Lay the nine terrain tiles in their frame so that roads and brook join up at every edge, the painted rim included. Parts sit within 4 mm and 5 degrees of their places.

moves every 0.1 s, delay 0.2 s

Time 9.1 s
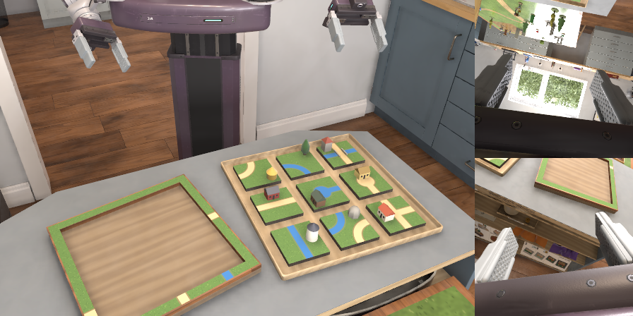C537 R420617495545550426440456433094e377523528 L571599483514550414597508521094e551503537

hold
B504498496
B513492485
B525483471
B536476459
B544471450
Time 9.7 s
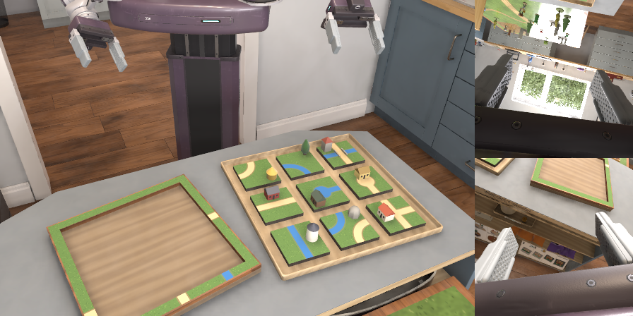C537 R412617492540550423436456438094e371523526 L562599471508549413599509514094e545503528

B547468446
B546468447
B541472452
B533478461
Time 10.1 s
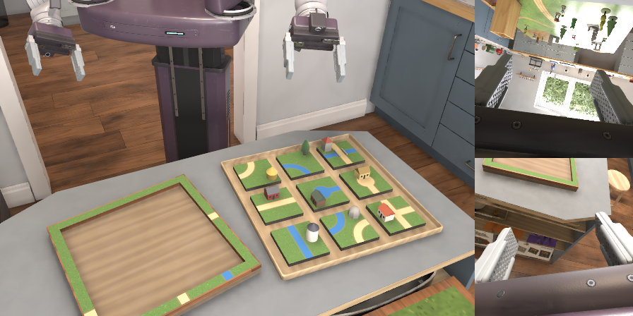C537 R386618482529550419427456447094e350523524 L532599440496550413600508500094e523503498

L503499504 B523486474
B511494488
R504498502
hold
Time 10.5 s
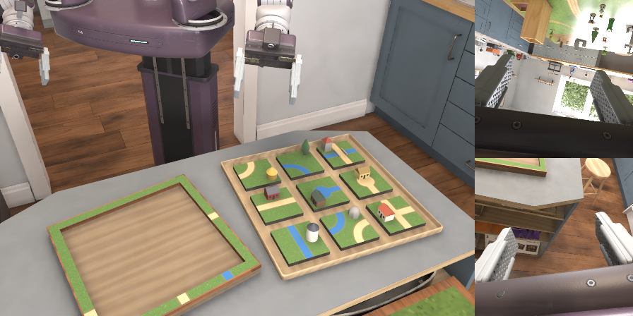C537 R371618479523550416423457453094e340523525 L512599425489550414599508492094e509503484

hold
hold
hold
hold
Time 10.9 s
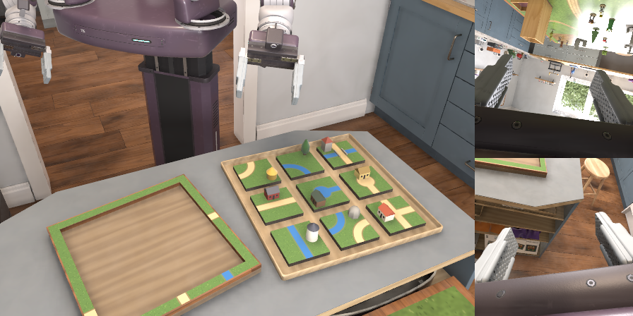C537 R373617480522550416423456453094e340523524 L514599426489549414599509492094e510503483

hold
hold
hold
L503502499500499500460
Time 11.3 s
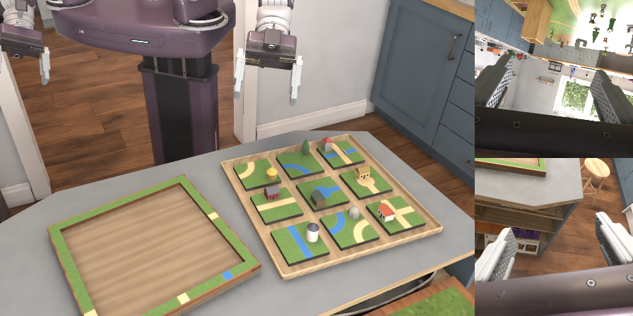C537 R373617480523550416423456453094e340523524 L514599426489550414599508492094e510503483

L506506497501498500460
L515515494503496499460
L526524491504493498476
L533533491505490498500
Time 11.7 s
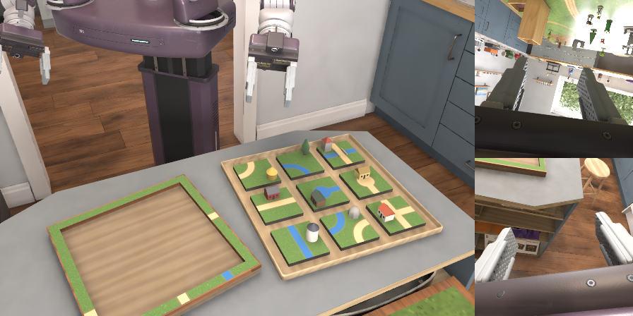C537 R372617480523550416423456453094e340523524 L519604424493552415600508497039e512505481

L535539491506488498500
L533543493507488498500
L531545496508488498500
L527546499509488499500
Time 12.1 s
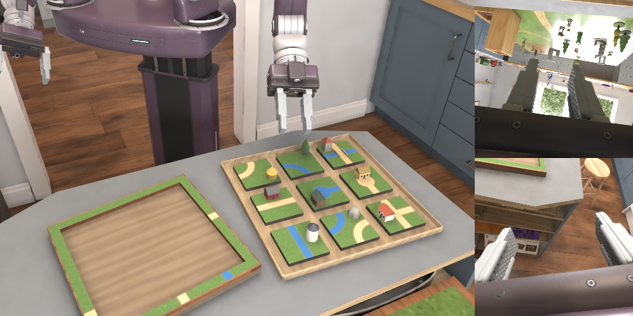C537 R373617480523550416423456453094e340523524 L532619420506558419599506511037e521518473

L524547502509489499500
L519544504508490499500
L514538505507491499500
L509529506506492499500
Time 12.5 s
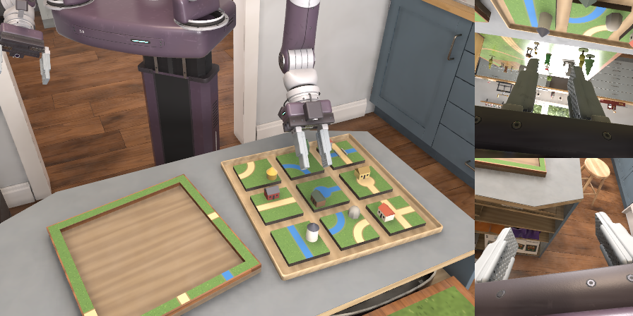C537 R373617480523550416423456453094e340523524 L543640420518567428596503527037e527532466

L506520505505494499500
L503511503
L501505502
hold
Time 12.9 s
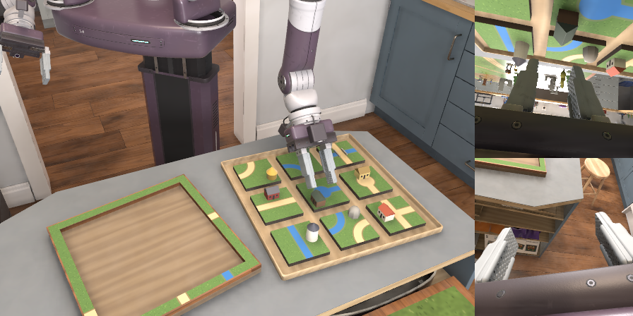C537 R373617480522550416423456453094e340523524 L546650422524572434594500535037e528540463

L500499501
hold
hold
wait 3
L499498501
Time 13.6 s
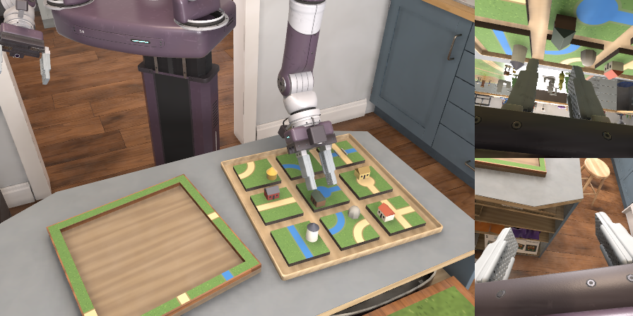C537 R373617480522550416423456453094e340523524 L546650422524572435594500535037e528540463

hold
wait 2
L501504502
L501509503501499501500
L501514503
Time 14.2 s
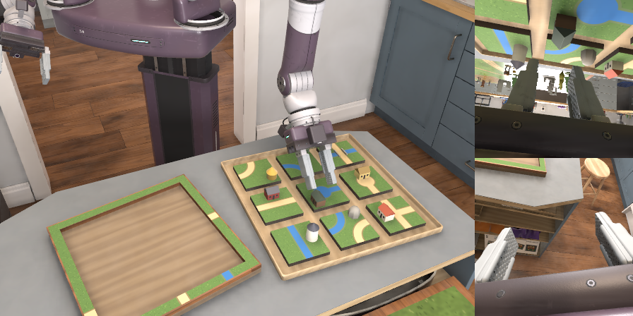C537 R373617480522550416423456453094e340523524 L546650422524572435594500535037e528541463

L500518502
L500517501
L499514501
L499509501
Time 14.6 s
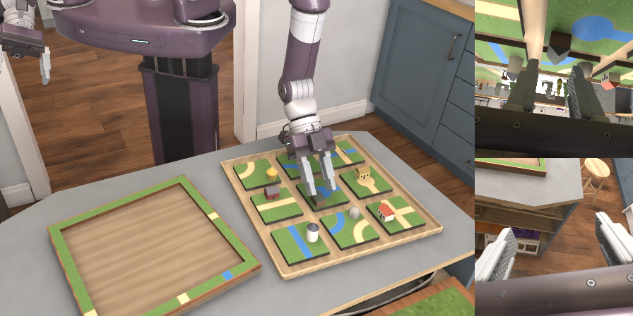C537 R373617480522550416423456453094e340523524 L547658423524572435593501536037e530547462

L499505501
hold
hold
L500499500500500500463
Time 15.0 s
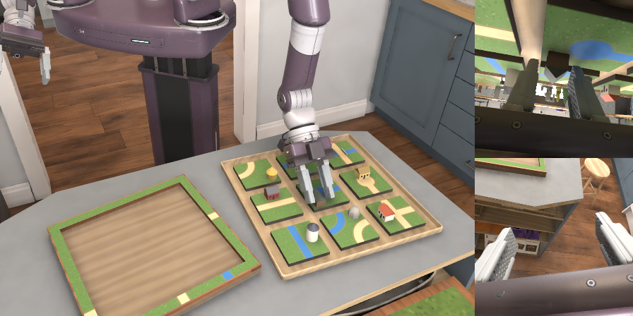C537 R373617480522550416423456453094e340523524 L546661423524572435593501536037e530550462

hold
hold
hold
hold
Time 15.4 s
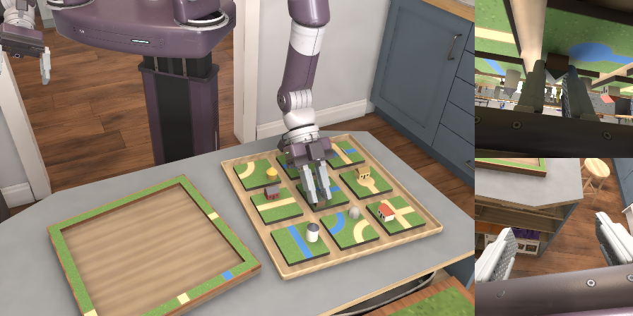C537 R373617480522550416423456453094e340523524 L547661423524572435593501536023e530550462

hold
L499495501
L498489500
L491480499500503500500
L482471497500506499500
L471466494500509500500
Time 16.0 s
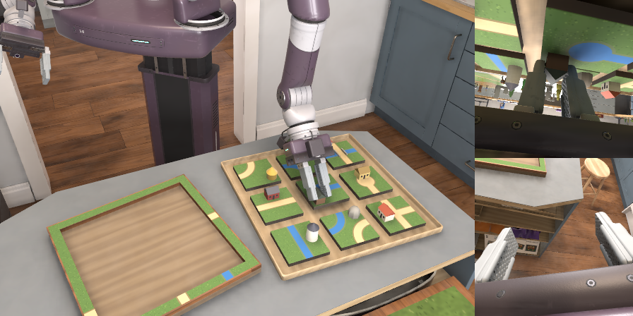C537 R373617480522550416423456453094e340523524 L545657423523572435594500534023e529546462

L462466492499511500500
L457473491499513500500
L456481491499513501500
L456490491500513501500
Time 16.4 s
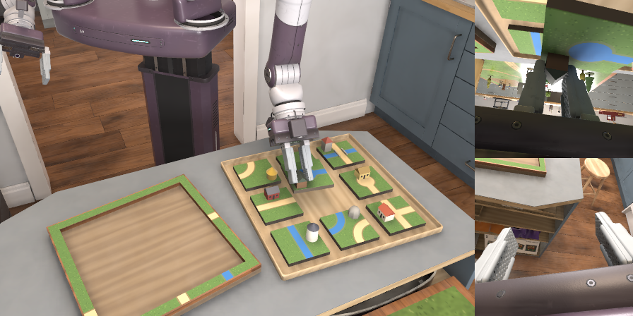C537 R373617480522550416423456453094e340523524 L530643419514572432598499519023e520532461

L456497491500514501500
L455499491500514500500
L455499492500514500500
L455499492499514501500
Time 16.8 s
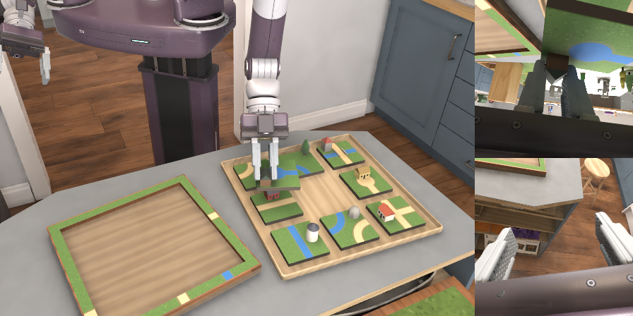C537 R373617480522550416423456453094e340523524 L508641414499573431600500497023e510530456

L455499492499514501500
L456500493500513500500
L456500493500513500500
L456499493500514501500
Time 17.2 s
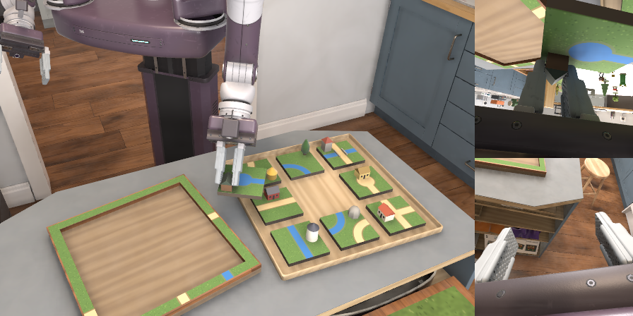C537 R373617480522550416423456453094e340523524 L491641411487572432598500480023e499530450

L456499493500514501500
L456499493500513501500
L456499493500513501500
L456499493500514500500
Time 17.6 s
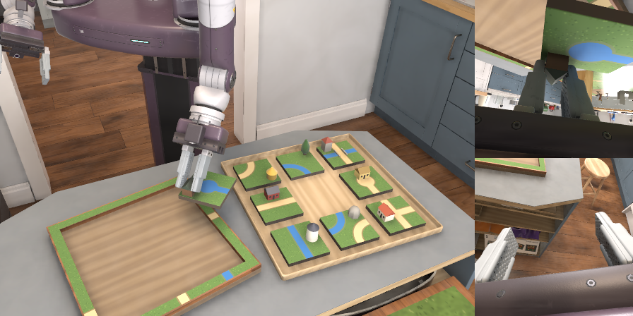C537 R372617480522550416423456453094e340523524 L471641407473573437592500461023e487530446

L456499493500514500500
L457499494500513501500
L456499494500514501500
L456499494500514500500
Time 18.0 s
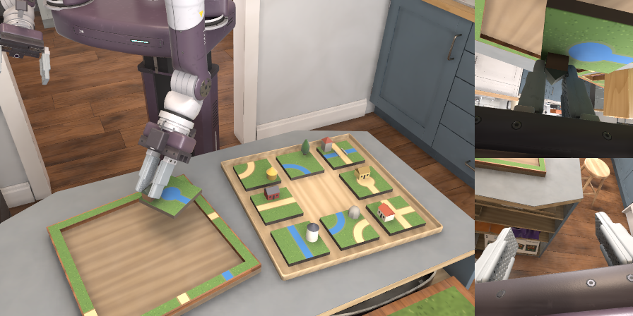C537 R372617480522550416423456453094e340523524 L452641404461573443583500444023e475530444

L457500494500513500500
L457501494500513501500
L459503494500513501500
L464507495500512500500
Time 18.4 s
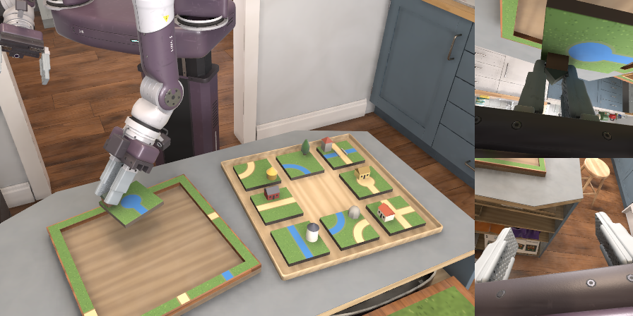C537 R372617480522550416423456453094e340523524 L433641400451573453570501428023e465532443

L469511496499510500500
L476513497499507501500
L484512498500505501500
L491509500
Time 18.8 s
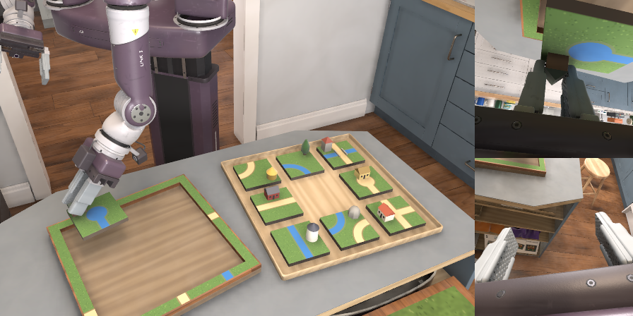C537 R372617480522550416423456453094e340523524 L418647398443573461558501418023e457538440

L497505500500501500500
L500502500
hold
hold
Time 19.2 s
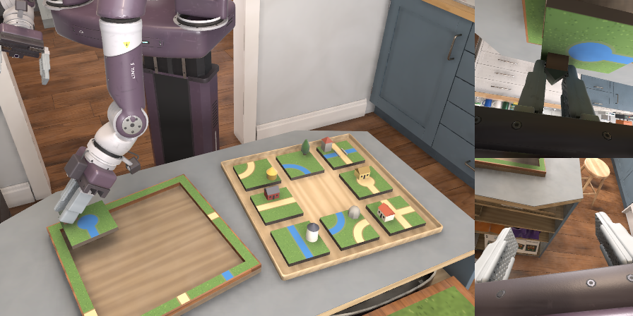C537 R372617480523550416423456453094e340523524 L416649398443573462556501417023e456541439

hold
hold
L501499501
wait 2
L500502501
L499506501499501500500
L499508501
L500508500
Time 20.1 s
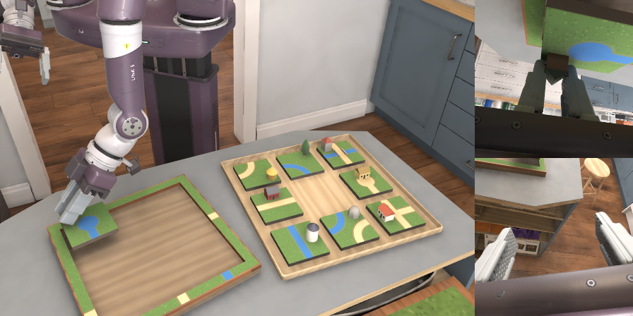C537 R372617480523550416423456453094e340523524 L416651398443573462555500417023e456543439

L501507500
L501506501
L501505501
L501504501
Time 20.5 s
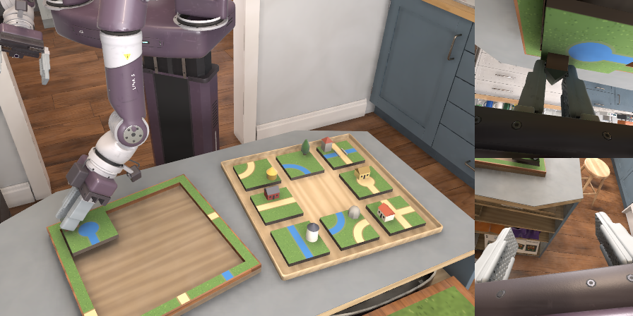C537 R372617480523550416423456453094e340523524 L415655398442572462555500417023e455546438

L501504501
L500504501
L499504501
L498503501
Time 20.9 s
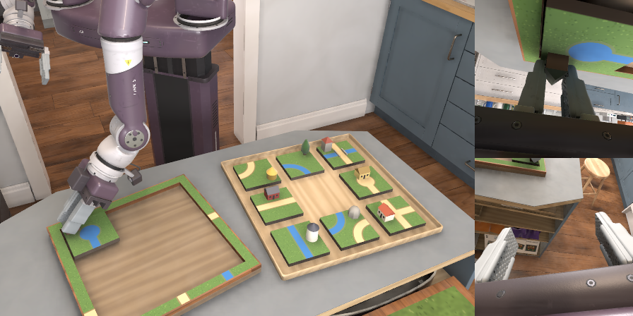C537 R372617480523550416423456453094e340523524 L415657398442572462555500417023e455549438

L498501501
hold
hold
L501500501500500500510
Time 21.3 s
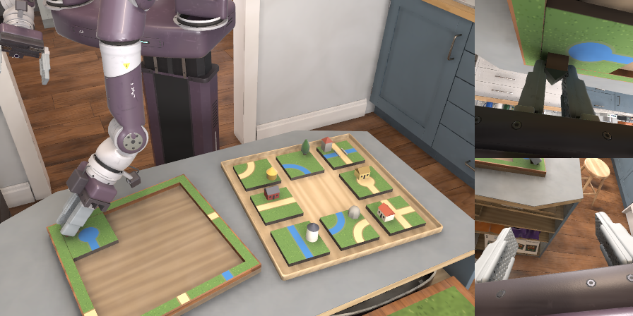C537 R372617480523550416423456453094e340523524 L414658398442572462555500417023e454550438

L501500501500500500507
hold
hold
hold
hold
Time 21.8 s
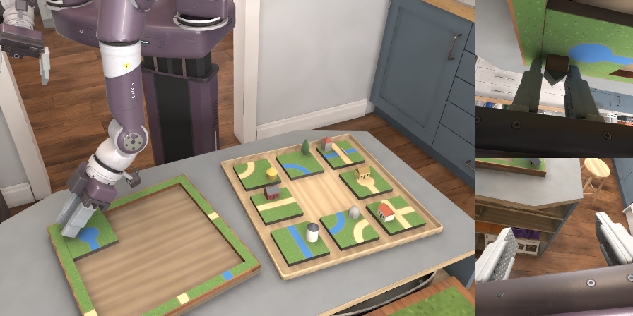C537 R372617480523550416423456453094e340523524 L414658398443572462555500417030e454550438

L501495501
L501490501
L504482501500498500500
L509476501500497500500
L521475502500493500500
L534477503500488500507
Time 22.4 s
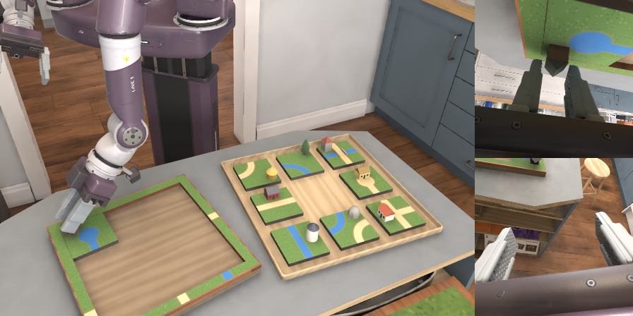C537 R372617480523550416423456453094e340523524 L416653398443572461557500418030e456543439

L545484503500484501500
L550492503500482501500
L552497503500481500500
L553499503500481499500
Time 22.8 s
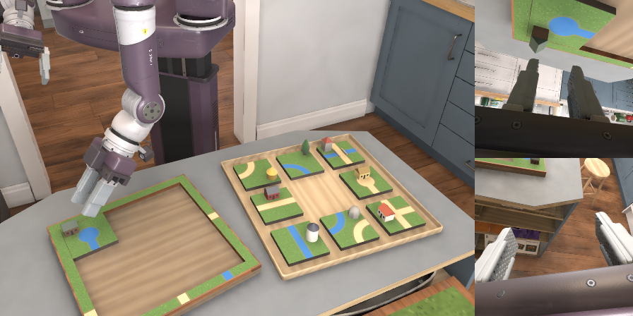C537 R372617480523550416423456453094e340523524 L434644399453572449574501433037e465535442

L553500504499481499500
L553500504499481500500
L554499504500481500500
L554500505500481499500
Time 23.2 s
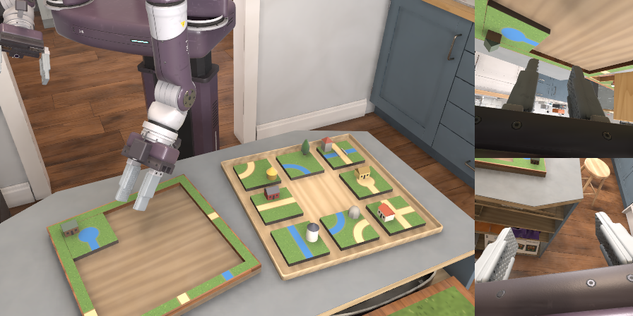C537 R372617480523550416423456453094e340523524 L454644401467572439588500453037e476534443

L554500505500480499500
L554500505500480500500
L554500505499481500500
L554500506499480499500
